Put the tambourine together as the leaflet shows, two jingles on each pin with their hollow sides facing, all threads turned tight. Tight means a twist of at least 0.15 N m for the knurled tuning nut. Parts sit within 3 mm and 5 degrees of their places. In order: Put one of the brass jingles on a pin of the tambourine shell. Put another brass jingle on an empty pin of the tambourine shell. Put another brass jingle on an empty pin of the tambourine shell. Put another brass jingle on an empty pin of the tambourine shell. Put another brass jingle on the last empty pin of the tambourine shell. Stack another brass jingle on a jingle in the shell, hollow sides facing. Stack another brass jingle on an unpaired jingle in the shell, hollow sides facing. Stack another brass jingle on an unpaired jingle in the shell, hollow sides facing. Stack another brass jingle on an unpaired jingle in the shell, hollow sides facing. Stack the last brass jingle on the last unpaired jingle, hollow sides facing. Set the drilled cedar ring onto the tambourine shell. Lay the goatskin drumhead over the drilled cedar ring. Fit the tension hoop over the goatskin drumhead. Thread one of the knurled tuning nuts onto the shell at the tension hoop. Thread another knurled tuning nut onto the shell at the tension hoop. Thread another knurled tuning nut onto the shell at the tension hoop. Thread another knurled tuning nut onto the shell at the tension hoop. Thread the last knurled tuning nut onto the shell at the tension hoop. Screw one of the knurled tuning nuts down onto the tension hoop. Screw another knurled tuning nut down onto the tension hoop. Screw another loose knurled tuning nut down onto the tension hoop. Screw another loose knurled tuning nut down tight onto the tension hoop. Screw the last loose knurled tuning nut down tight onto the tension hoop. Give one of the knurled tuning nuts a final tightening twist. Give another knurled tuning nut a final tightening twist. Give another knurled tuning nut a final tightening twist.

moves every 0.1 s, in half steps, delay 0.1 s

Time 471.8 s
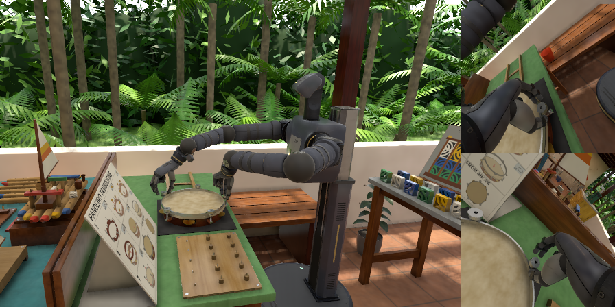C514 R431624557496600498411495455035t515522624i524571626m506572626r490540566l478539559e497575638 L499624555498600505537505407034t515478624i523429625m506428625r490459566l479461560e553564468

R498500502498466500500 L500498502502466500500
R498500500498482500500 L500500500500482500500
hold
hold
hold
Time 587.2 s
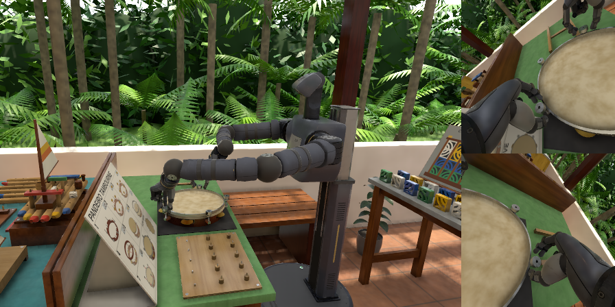C514 R469625580495600502404495528036t515522625i524572625m507572625r490540566l479539560e497577654 L442625518497600505556505417036t515479624i523427625m506427625r490459566l478460559e533571487

R500490502 L500482500498500500500
R498478502498500498500 L500462500496500498500
R498466502498500496500 L506438498494500496500
R500456502498500496500 L516426495494498496500
R502448506498500496500e498452508 L543438482496486498500
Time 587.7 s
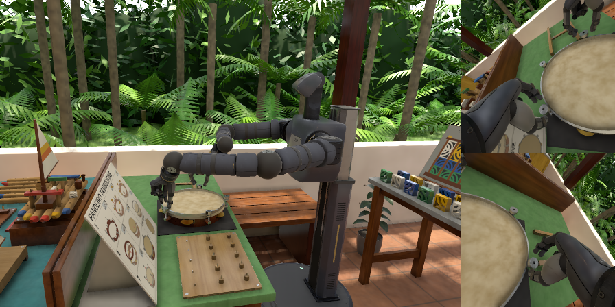C514 R468620581497600501404497529036t515522625i524572625m507572625r490540566l479539560e497575654 L443615518499600501556501417036t515479624i523427625m506427625r490459566l478460559e533565486

R504444510498500494500e497438514 L571458469498474498500
R507448524e503436528 L590470460500468500500e600468415
R510456541e506448540 L594474462502470500500
R509458554e512446551 L592472466502470500500
R511464559e515452555 L590474468500470498500
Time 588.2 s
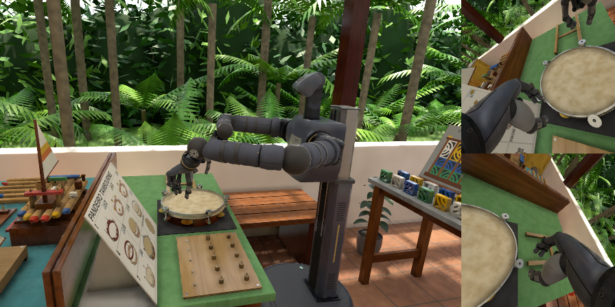C514 R470607586500600500404500529036t515522625i524572625m507572625r490540566l479539560e497562660 L462605509499600500573501432036t515479624i523427625m506427625r490459566l478460559e553558468

R511466557 L590476464500472498500
R512466551 L588474462500472498500
R510472547 L588476462500470498500
R508476540 L584476466500472498500
R506480534e517474531 L573478471500476498500
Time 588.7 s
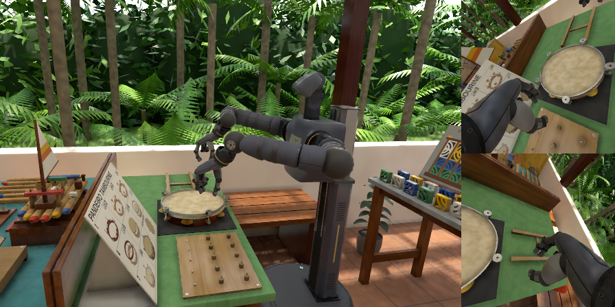C514 R473598600500600499404500529036t515522625i524572625m507572625r490540566l479539560e502554675 L486598499500600500589500455036t515479624i523427625m506427625r490459566l478460559e580557457

R505482526e517464525 L559482475500480498500
R503488518e513476519 L541488482500486500500
R501494512 L527494489500492500500
R500498508 L512498495500496498500
L502500498
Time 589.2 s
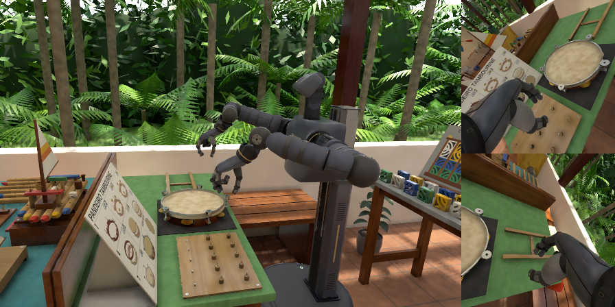C514 R474594607500600500404500529036t515522625i524572625m507572625r490540566l479539560e505549681 L501594493499600500596501471036t515479624i523427625m506427625r490459566l478460559e596562455

hold
hold
hold
hold
hold
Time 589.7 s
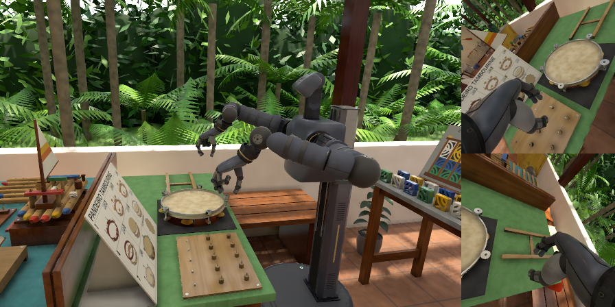C514 R474594607500600500404500529036t515522625i524572625m507572625r490540566l479539560e505549681 L501594493500600500596500471036t515479624i523427625m506427625r490459566l478460559e596561455

hold
hold
hold
hold
hold
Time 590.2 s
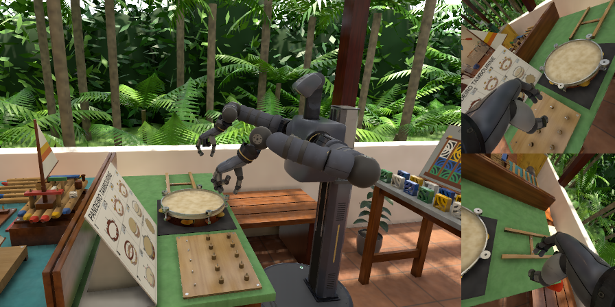C514 R474594607500600500404500529036t515522625i524572625m507572625r490540566l479539560e505549681 L501594493500600500596500471036t515479624i523427625m506427625r490459566l478460559e596561455

done
